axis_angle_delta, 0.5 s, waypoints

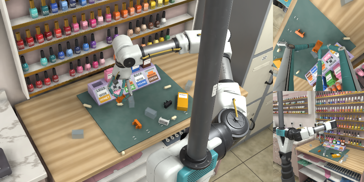R 575 -142 124, 4 1 -100, 100 9 4, 12, tips 0 -19 197, 3 9 194, -3 9 194. Base. Camera -329 477 1192, 58 -45 -68, -59 -81 4

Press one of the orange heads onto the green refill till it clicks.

position: 12.7 -10.5 4.0; rotation: -0.08 0.02 -1.00 6.1; gripper: 4.6; thumb: 0.0 3.9 -1.7; index: -3.3 -2.6 -2.2; middle: 3.3 -2.6 -2.2
base: 0.0 0.0 0.0
